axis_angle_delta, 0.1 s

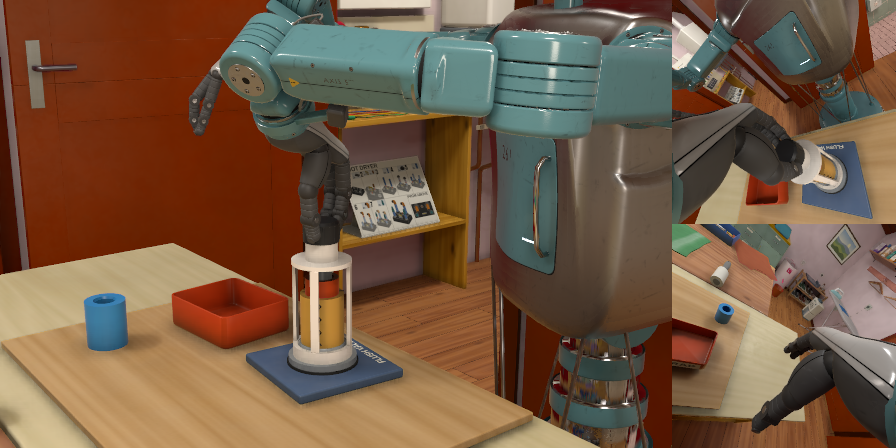R 526 -181 260, 0 0 -100, 100 0 0, 96, tips 15 -12 123, 21 106 124, 4 106 125. L 472 177 192, 1 1 -100, 62 79 1, 33, tips 15 -23 124, 20 -71 125, 3 -71 124. Base. Camera 670 1128 447, -21 -94 -25, -98 22 -1

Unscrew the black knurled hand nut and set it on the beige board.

right position: 0.0 0.0 0.0
left position: 0.0 -0.1 0.0; rotation: -0.02 0.00 1.00 25.6; gripper: 1.9; thumb: 0.0 -2.5 -0.7; index: 0.1 1.5 -0.4; middle: 0.1 0.7 -0.2
base: 0.0 0.0 0.0
